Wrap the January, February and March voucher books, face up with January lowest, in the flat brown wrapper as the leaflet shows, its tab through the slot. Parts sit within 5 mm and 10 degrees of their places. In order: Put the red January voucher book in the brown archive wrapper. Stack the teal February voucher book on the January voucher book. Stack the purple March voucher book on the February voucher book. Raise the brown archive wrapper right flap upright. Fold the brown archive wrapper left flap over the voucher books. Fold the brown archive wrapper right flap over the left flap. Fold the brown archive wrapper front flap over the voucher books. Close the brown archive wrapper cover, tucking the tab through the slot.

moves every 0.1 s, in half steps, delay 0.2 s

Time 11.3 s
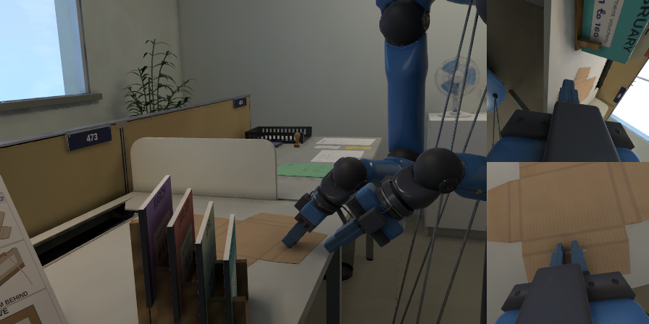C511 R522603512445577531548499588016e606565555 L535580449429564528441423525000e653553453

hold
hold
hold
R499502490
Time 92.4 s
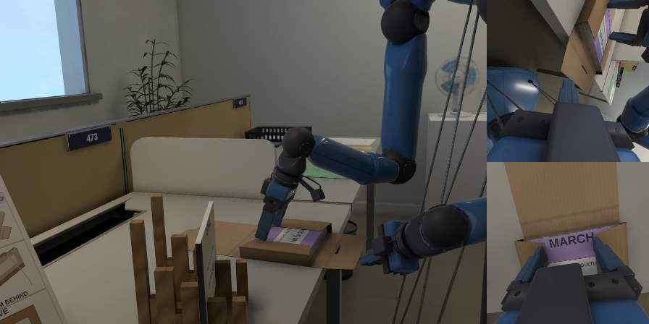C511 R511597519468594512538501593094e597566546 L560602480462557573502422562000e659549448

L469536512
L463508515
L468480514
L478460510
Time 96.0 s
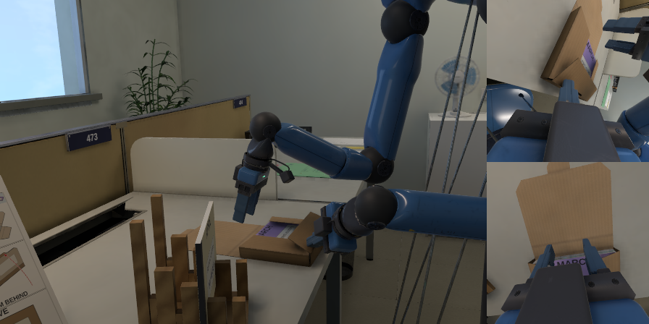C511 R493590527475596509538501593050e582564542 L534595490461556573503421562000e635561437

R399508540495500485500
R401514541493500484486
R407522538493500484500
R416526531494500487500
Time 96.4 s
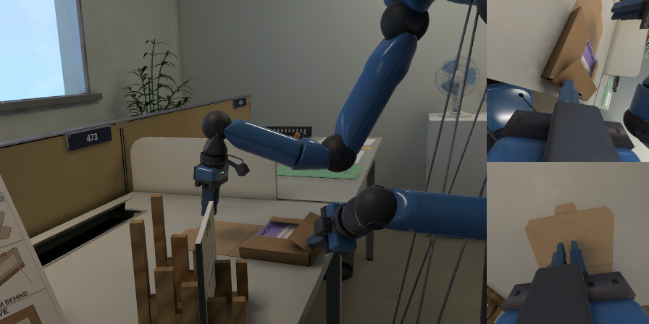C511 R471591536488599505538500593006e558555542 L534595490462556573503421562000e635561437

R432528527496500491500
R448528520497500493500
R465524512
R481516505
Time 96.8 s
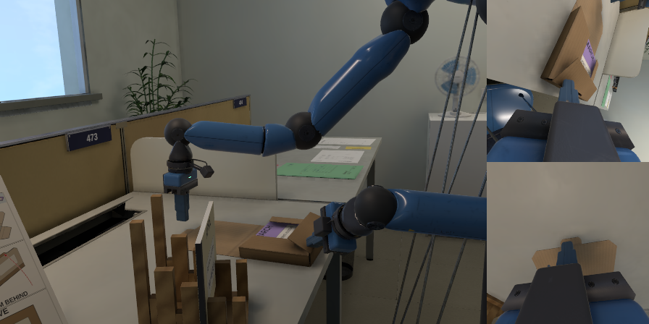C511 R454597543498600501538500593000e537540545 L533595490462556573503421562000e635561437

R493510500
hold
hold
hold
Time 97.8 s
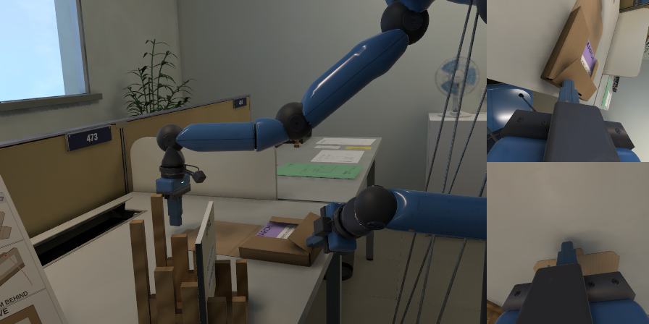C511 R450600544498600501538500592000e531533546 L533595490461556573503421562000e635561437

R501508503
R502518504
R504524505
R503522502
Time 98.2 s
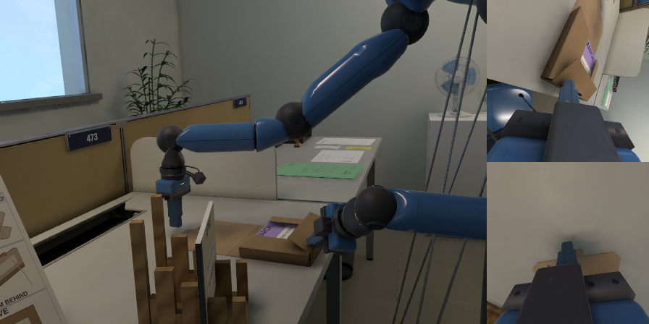C511 R450601544498600501538500592000e531533546 L533595490461556573503421562000e635561437

R504516500
R505508499
R509504496
R512504496
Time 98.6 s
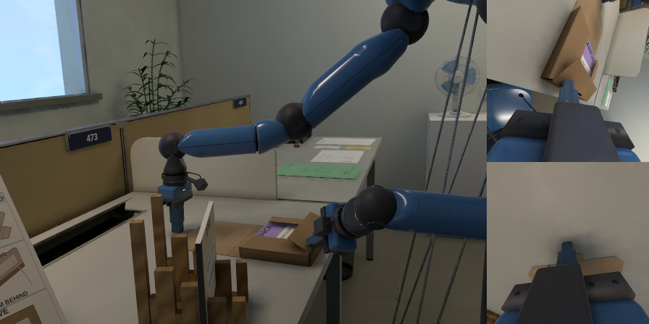C511 R451605545498600501538500592000e531534546 L533595490461556573503421562000e635561437

R509502496
R509498496
R510492495
R510488495
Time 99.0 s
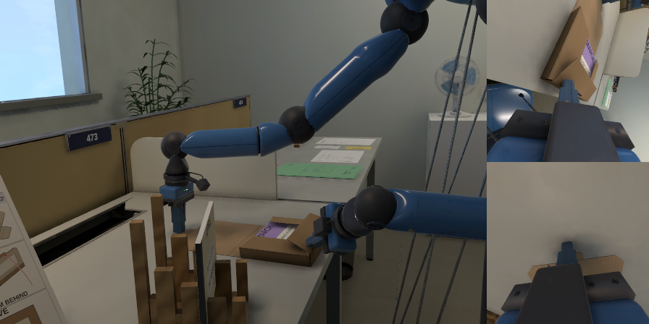C511 R452605545497600501538500592000e533536546 L533595490462556573503421562000e635561437

R505490496
R498496499
R493506500
R491514504
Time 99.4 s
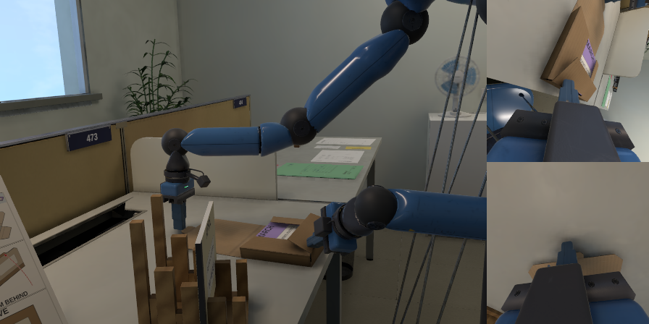C511 R453603544497600501538500592000e534537546 L534595490462556573503421562000e635561437

R496512502
R505506499
R511496493
R516490493
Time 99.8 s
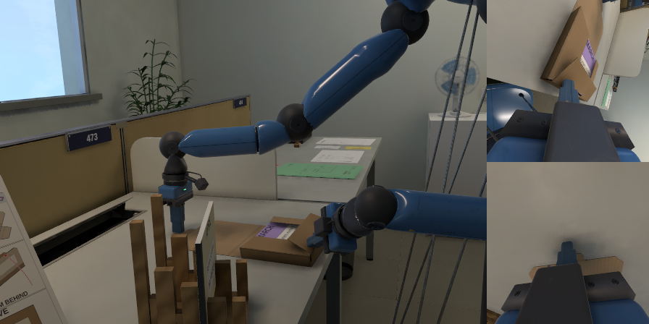C511 R452605545498600501538500592000e532534546 L534595490462556573503421562000e635561437

R522492490
R529496487
R530500485
R526508488
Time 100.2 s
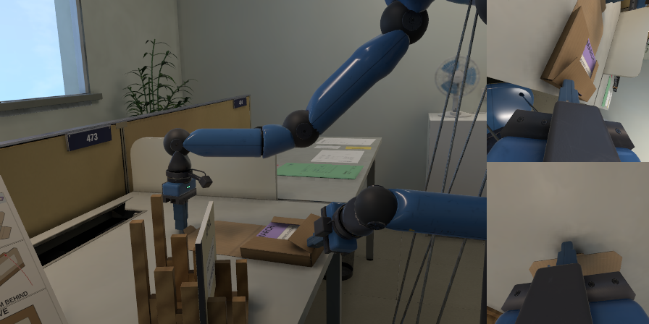C511 R455602544497600501538500592000e535538546 L534595490462557573502422562000e635561437

R519512492
R511514497
R505512499
hold
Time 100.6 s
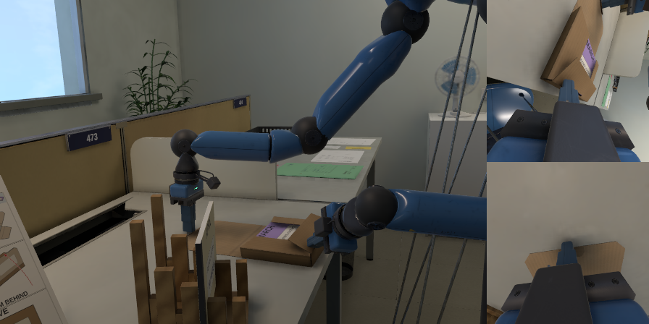C511 R459603541498600501538500592000e540543545 L534595490462556573503421562000e635561437

R497500501
R493494503
R484486507
R479482508
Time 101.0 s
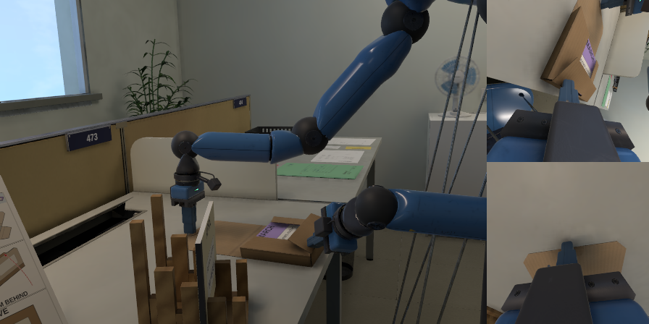C511 R460604541498600501538500593000e541543545 L534595490462556573503421562000e635561437

R479482508
R484480507
R491486504
R495492501
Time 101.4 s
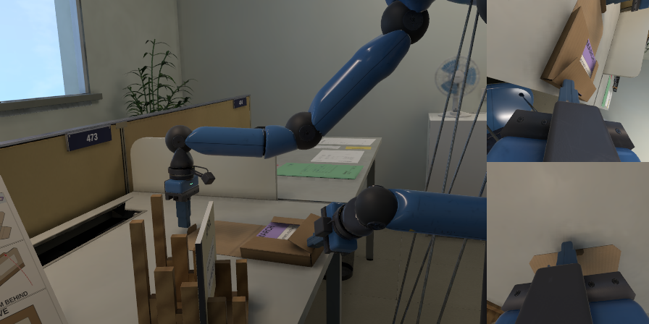C511 R456600543498600501538500592000e537540546 L534595490462556573502421562000e635561437

hold
hold
hold
R500500500
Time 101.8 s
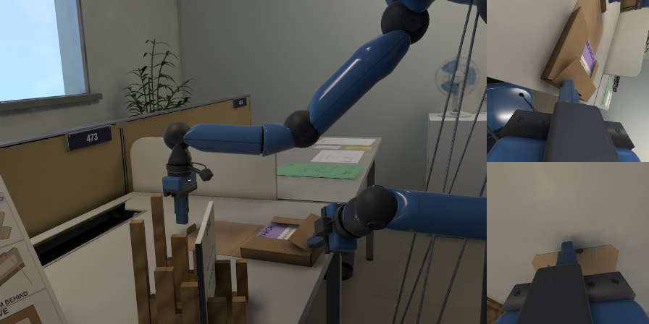C511 R455599543498600501538500592000e536539546 L534595490462556573502421562000e635561437

R500500500500500500512
R503500499
R505500499501500503535
R507500500502500504500
R507500500502500504540
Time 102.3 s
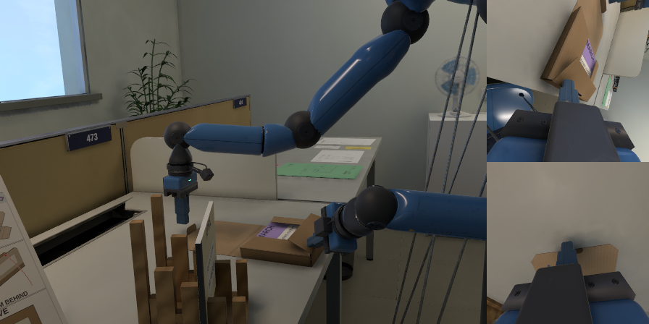C511 R455598543498600501538500592000e536539546 L534595490462556573502421562000e635561437

R510500499502502504531
R510506499501502505522
R509516496501500505500
R508524495
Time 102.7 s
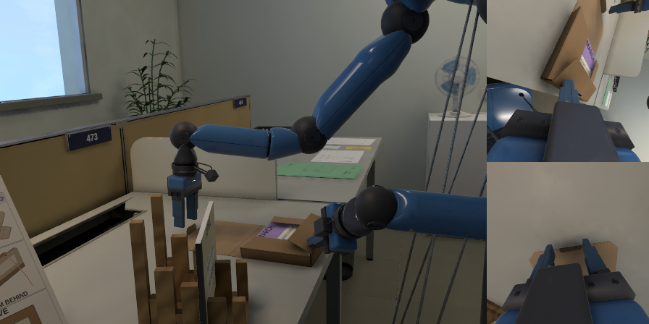C511 R458598543494600502539500592063e540543545 L534595490462556573502421562000e635561437

R505524499
R503518499
R500510500
hold
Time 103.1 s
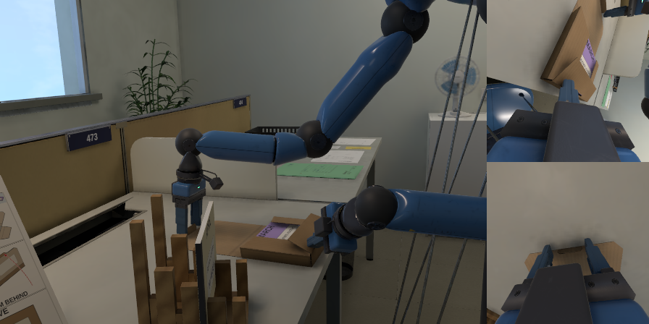C511 R459603542492600503539500592064e543546545 L534595490462556573502421562000e635561437

hold
R500500500500500500466
hold
hold
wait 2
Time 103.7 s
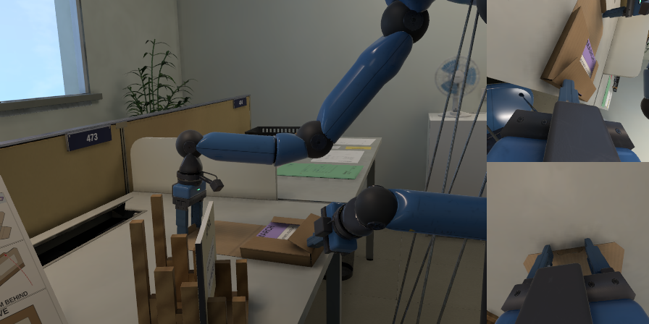C511 R459604542492600503539500592064e544546545 L534595490462556573502421562000e635561437

hold
hold
hold
R500488500503500507500
R503472499506500513500
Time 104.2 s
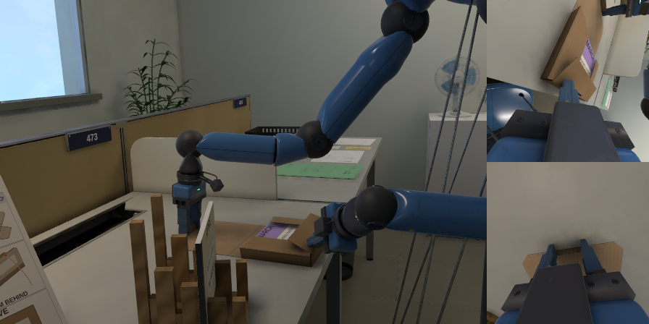C511 R459604542492600503539500592048e544546545 L534595490462556573502421562000e635561437

R508450495510500522500
R513432494514500532500
R522422490515500537500
R532420486517500541500
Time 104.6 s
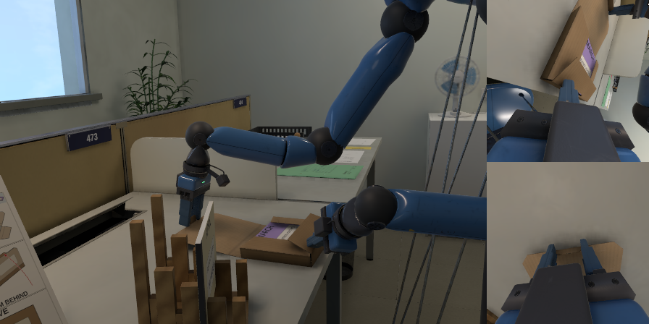C511 R460595542478597509539500592048e550550544 L534595490462556573502421562000e635561437

R538424483518500544500
R544428482519500546500
R550432479519500546500
R554436476519500546500
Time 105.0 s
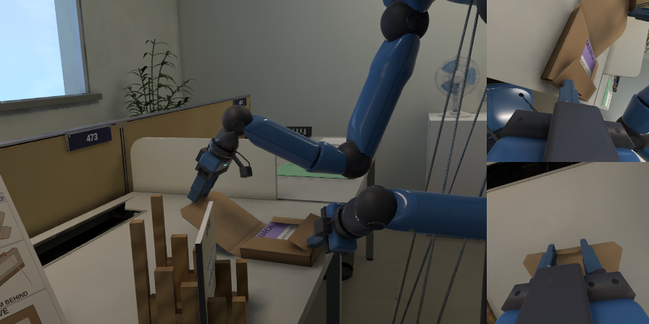C511 R467578539448582522539500592048e567559542 L534595490462556573503421562000e635561437

R558442474519500546500
R563448473519498549500
R567454470519498549500
R564462471518498544500
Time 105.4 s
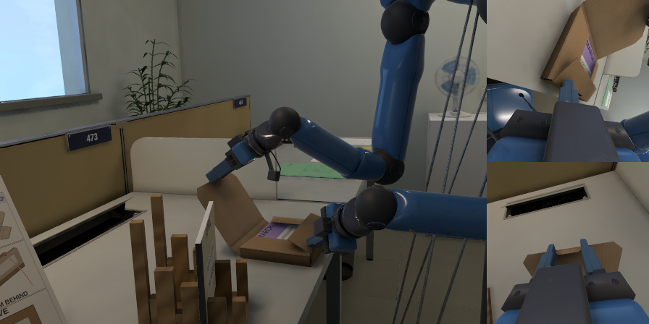C511 R480564534423555533540500592048e589565543 L534595490462556573503421562000e635561437

R540476480512496531500
R510492492
R472512509495496490500
R444528523487498471500
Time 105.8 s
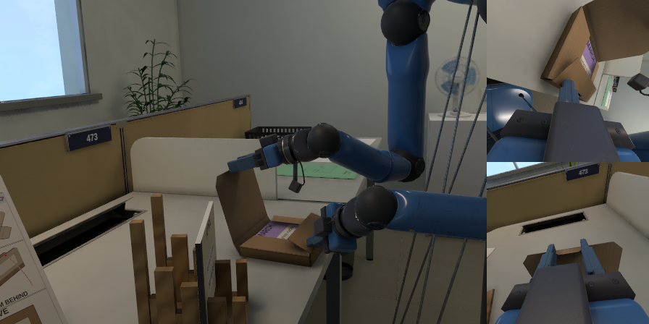C511 R492557529412528538540500592048e604566551 L534595490461556573503421562000e635561437

R431538529484498465500
R432548527483498462500
R436556525483500459500
R442562523483500459500
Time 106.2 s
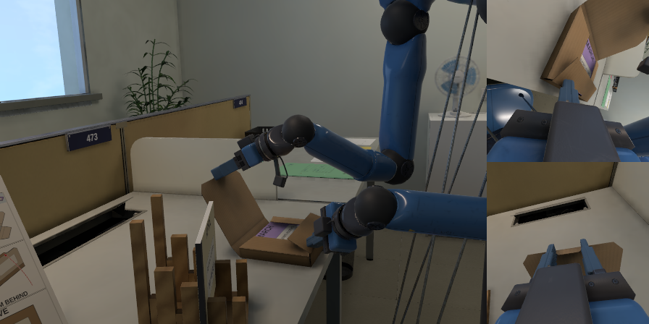C511 R482563533418546534539500592048e596566546 L534595490462556573503421562000e635561437

R455556517486500466500
R468546514489502472500
R483528506492502481500
R492514502498502492514
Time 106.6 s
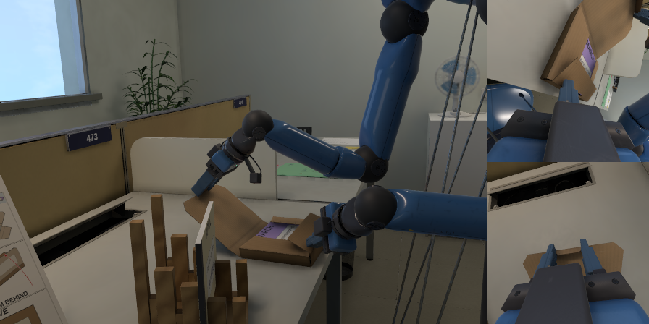C511 R468576539437574526538500592048e578563542 L534595490462556573503421562000e635561437

hold
hold
hold
hold
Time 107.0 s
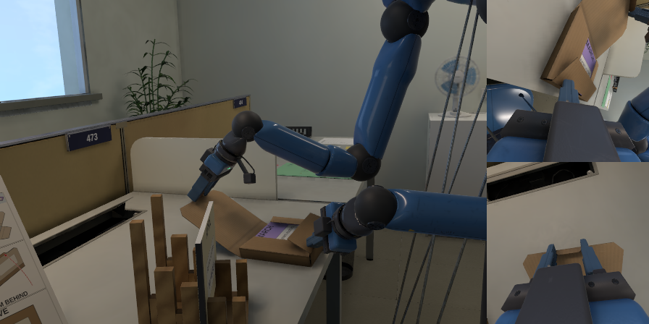C511 R466579539442578524538500592048e573561542 L534595490462556573503421562000e635561437

hold
hold
hold
hold
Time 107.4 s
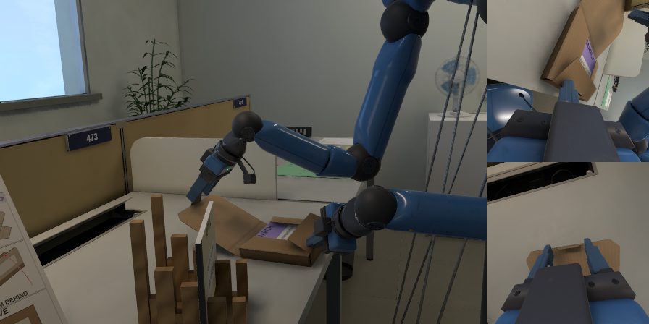C511 R466579539442578525539500592062e573561542 L534595490462556573503421562000e635561437

hold
R501500503
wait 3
R492502502496500491500
R485504505491500480500
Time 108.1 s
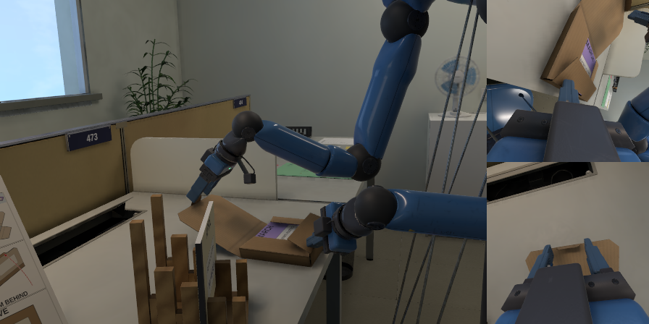C511 R466579540442578525539500592062e573561542 L534595490462556573503421562000e635561437

R476508509487500471500
R473512514485500463478
R479514523486498466500
R491518530487498471460
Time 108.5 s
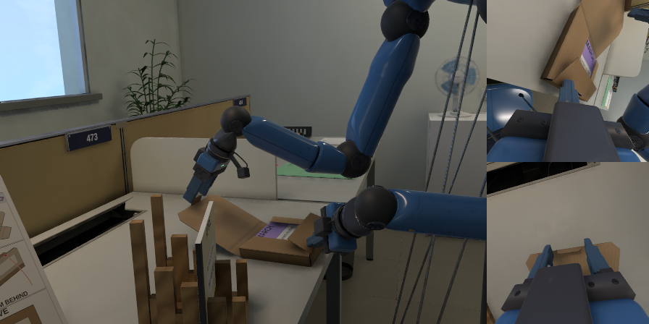C511 R464579540450584521539500592062e564558542 L534595490462556573503421562000e635561437

R503522534490500478460
R507526535493500484460
R507532527494500487470
R505536519495500485500
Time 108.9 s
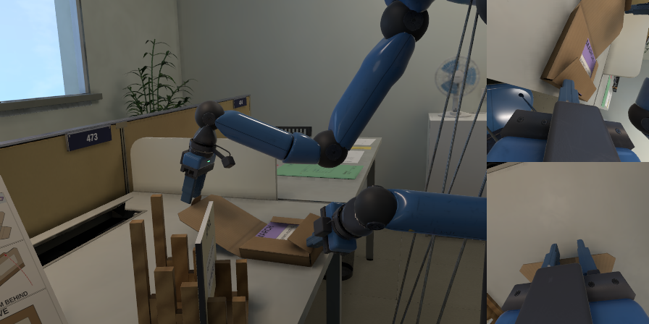C511 R461584547474596511538500592030e552552545 L534595490462556573503421562000e635561437

R504538509495500485500
R504538505496500488500
R508524498
R514504492
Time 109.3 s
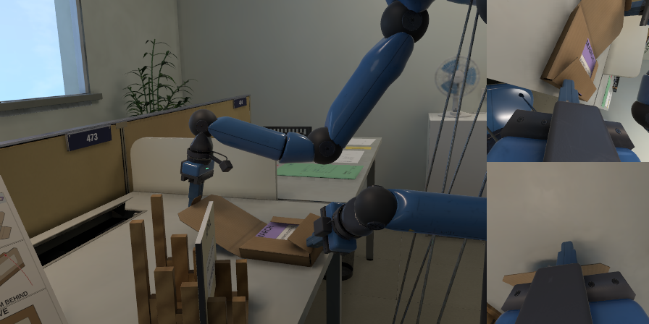C511 R462592551484599506538500592000e550550548 L534595490462556573503421562000e635561437

R523474488504500509500
R533448485508500519500
R544438482511500525500
R550438479513500529500
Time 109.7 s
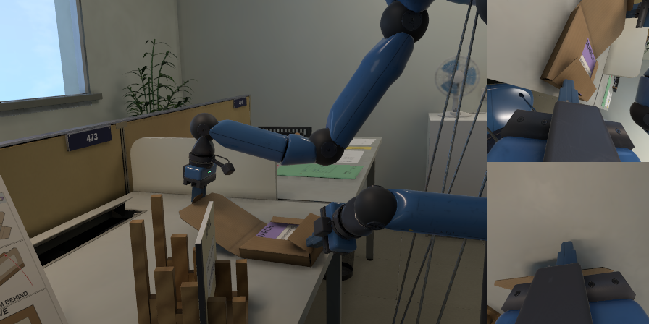C511 R465592550484598506538500592000e552552548 L533595490462556573503421562000e635561437

R554442476514500532500
R554446476513500529500
R559452475512500526500
R565458474511500525500
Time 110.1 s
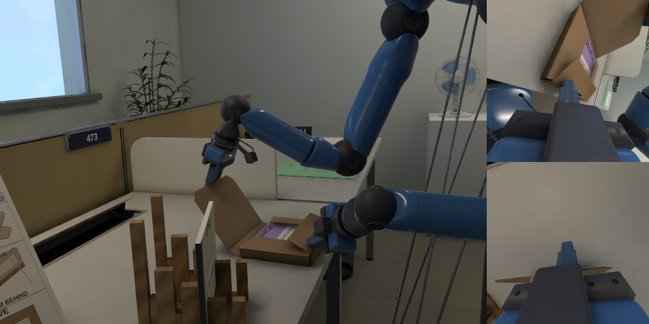C511 R475577546463592515538501592000e567559545 L533595490462556573503421562000e635561437

R569468471510500522500
R571476471509502520500
R574484470508502519500
R575492468506500517500
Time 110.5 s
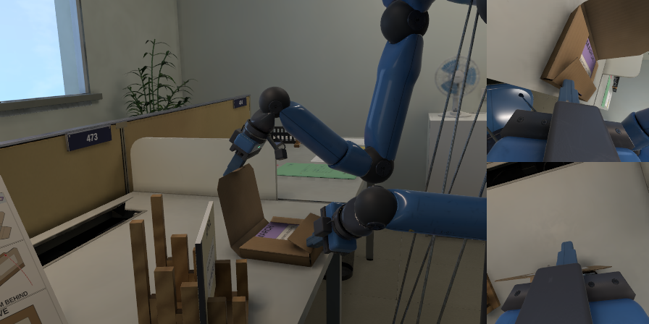C511 R489567540446581522538500592000e584564544 L534595490462556573503421562000e635561437

R577504469505500515500
R574514470506500513500
R571524471504500509500
R569532471501500505500
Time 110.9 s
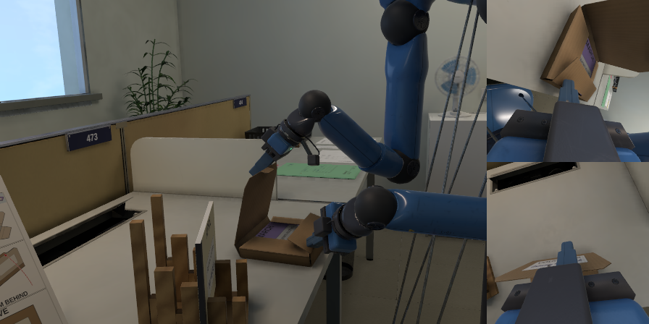C511 R505566533436573526539501592000e603566549 L534595490462556573503421562000e635561437

R565542474
R557548476502500501500
R544554482
R532554486
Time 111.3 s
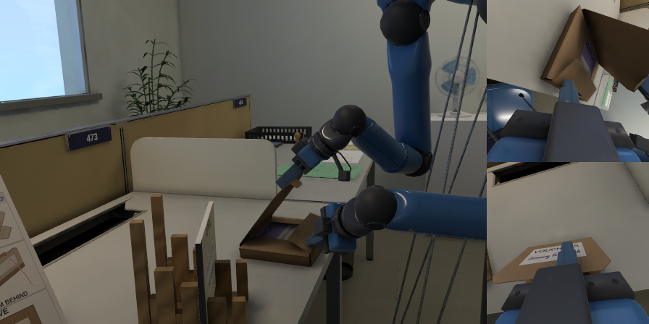C511 R521572527433569528539501592000e614564561 L534595490462556573503421562000e635561437

R521552492
R513548494
R508534495
R504518498
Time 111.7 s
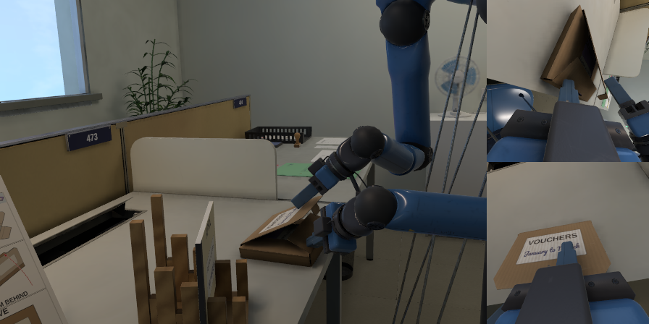C511 R529584524432568528539500592000e616562568 L534595490462556573503421562000e635561437

R503508499
hold
hold
hold
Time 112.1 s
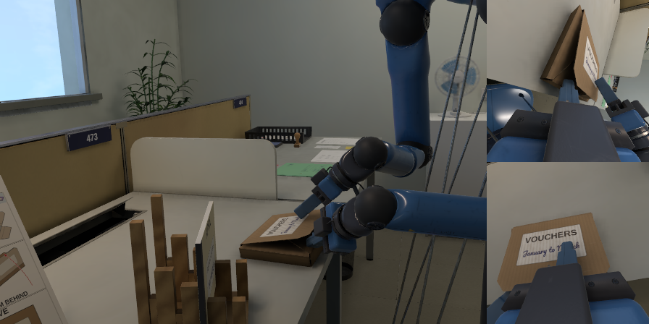C511 R530589523432568528539500592000e617562570 L533595490462556573503421562000e635561437

L504508500
L505508499
L508508498
L508508498
hold
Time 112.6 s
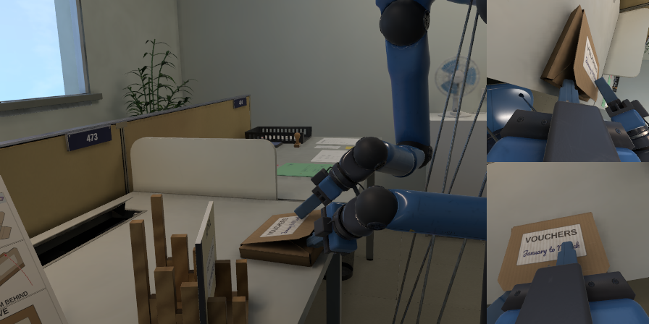C511 R530589523433568528539500592000e617562570 L534595490461556573503421562000e635561437

hold
hold
L504506500492510509500
R500502500 L506506501486522524500
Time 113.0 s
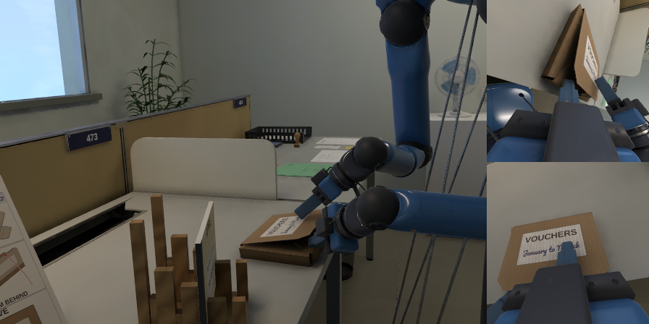C511 R530589523433568528539500592000e617562570 L534595490461556573503421562000e636561437

L508504502478536540500
R500504500 L510504503471544552500
L510504503468546558500
L509502501469546559500
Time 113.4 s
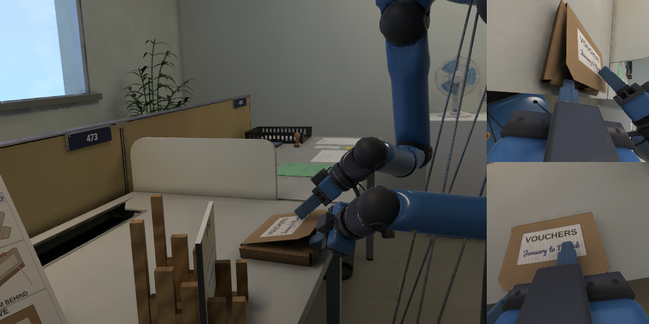C511 R530589523433568528539500592000e617562570 L535595490463556574533434567000e636561437

R500504500 L507502500469546559500
L507504500469546559500
R500504500 L507506500469548559500
R500504500 L505506499471546560500
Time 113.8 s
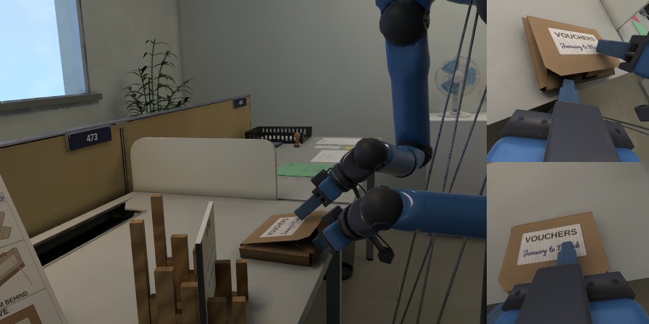C511 R530590523433568528539500592000e617562570 L537596491463557573578476558000e638560436

R500504500 L504504498472544558500
R500504500 L502504497474540552500
L501504498481528535500
L500502500491514518500
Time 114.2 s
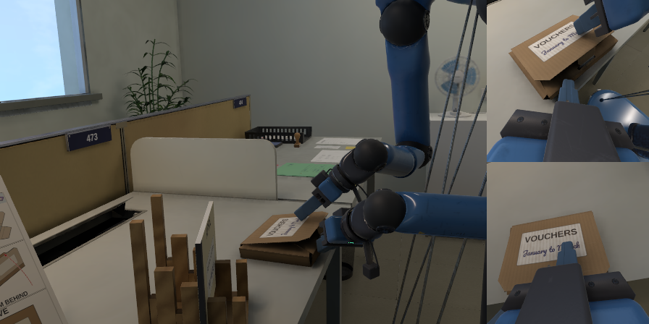C511 R530590523433568528539500592000e617562570 L538597490463557573593525528000e639560436

L500502500496506507500
hold
hold
R502502501
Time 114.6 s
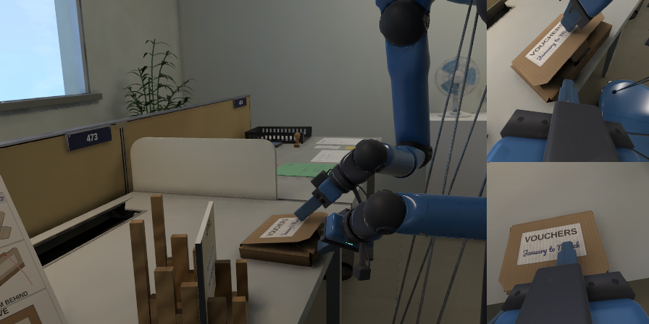C511 R530590523433568528539500592000e617562570 L538598490463557573591538516000e639560436

R502504501 L497498501
R500504500
R500506500
R500506500
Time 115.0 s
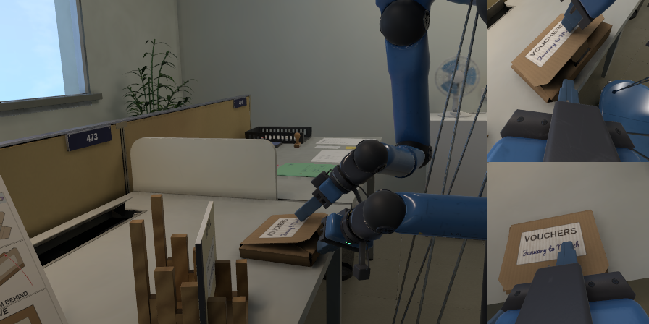C511 R530591523433568528539500592000e617561570 L538597490463557573591538516000e639560436

R501506498
hold
R500502500
hold
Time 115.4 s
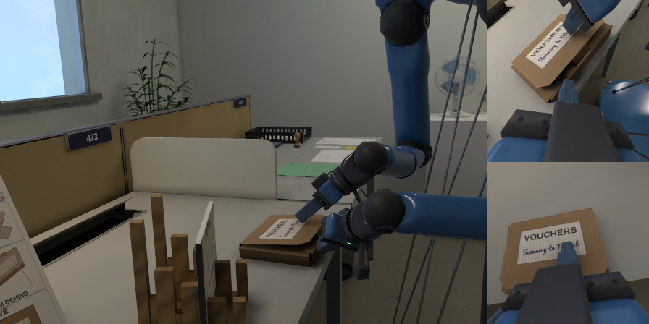C511 R530592523433568528539500592000e617561570 L538597490463557573591538516000e639560436

hold
R500502500 L497500501
hold
R500504500 L497500501
R500506500 L496500502
R500508500
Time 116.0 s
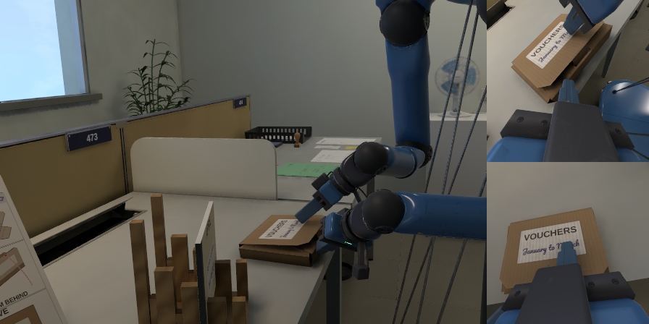C511 R530592523433568528539500592000e617561570 L538597490463557573591538516000e638560436

R500510500
R502510501
R503510499
R501508498
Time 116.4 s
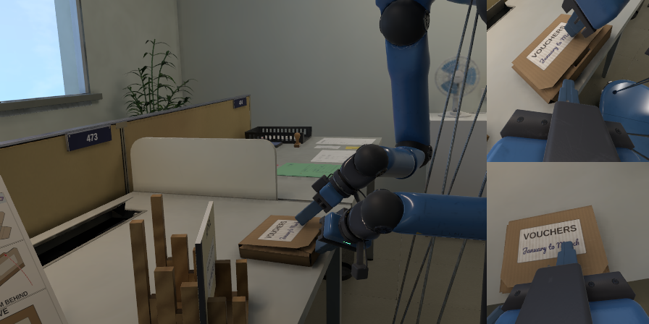C511 R530593523433568528539500592000e617561571 L537597490463557573591538516000e638560436

hold
hold
L500502488
L499504474497500498500
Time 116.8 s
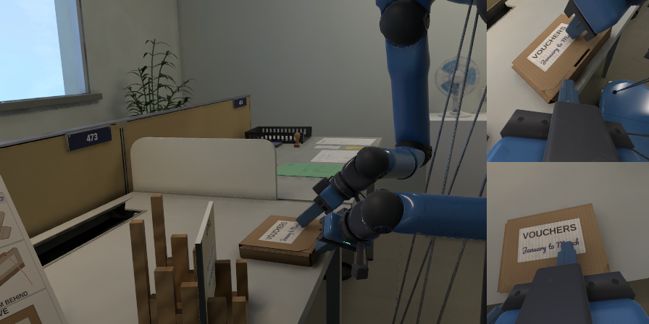C511 R531594523432568528539500592000e617561571 L538597490463557573591538516000e638560436

L491510453490500494500
L477514437482500491500
L463516441480500490500
L454516456484500492500
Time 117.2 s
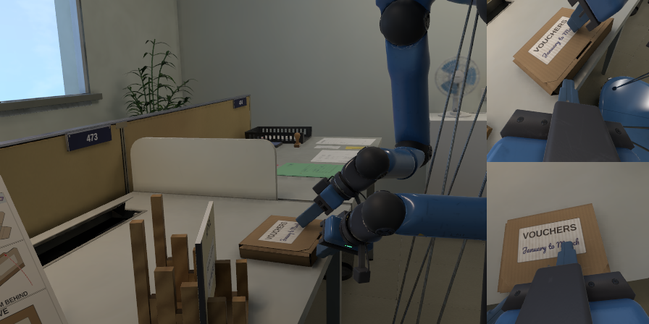C511 R531594523432568528539500592000e617561571 L537599484464560571592537514000e637561439

L451512485490500494500
L453508512
L467502524
L484496527
